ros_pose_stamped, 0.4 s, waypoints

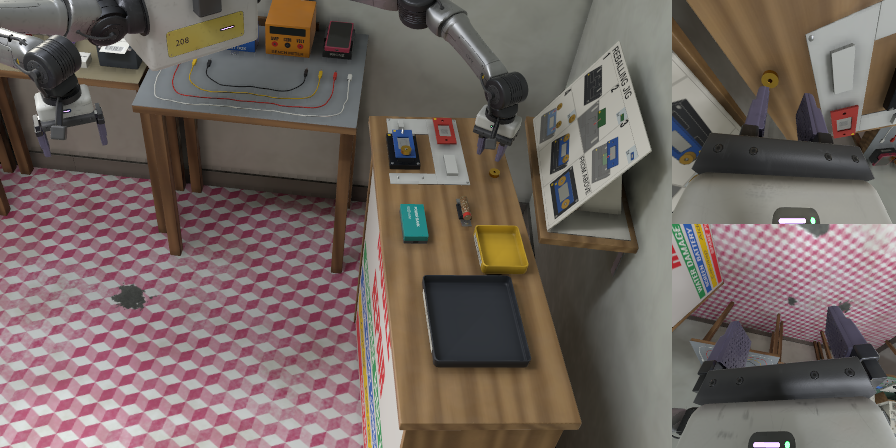R 416 -445 299, 4 2 -100, -24 -97 -3, 94. L 675 446 79, 0 0 -100, -90 -44 0, 36. Base. Camera 1622 -723 1262, -56 43 -71, 56 83 5
right_pose: {position: {x: 0.4164, y: -0.4447, z: 0.2989}, orientation: {x: -0.993, y: 0.119, z: -0.017, w: 0.012}}
right_gripper: {position: 0.0940}
left_pose: {position: {x: 0.6752, y: 0.4457, z: 0.0792}, orientation: {x: 0.847, y: -0.531, z: 0.001, w: 0.002}}
left_gripper: {position: 0.0362}
base: {forward: 0.0000, left: 0.0000, turn_left: 0.000}

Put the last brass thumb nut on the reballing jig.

right_pose: {position: {x: 0.4162, y: -0.4448, z: 0.2989}, orientation: {x: -0.993, y: 0.119, z: -0.016, w: 0.013}}
left_pose: {position: {x: 0.6884, y: 0.4602, z: 0.0439}, orientation: {x: 0.895, y: -0.446, z: -0.001, w: -0.003}}
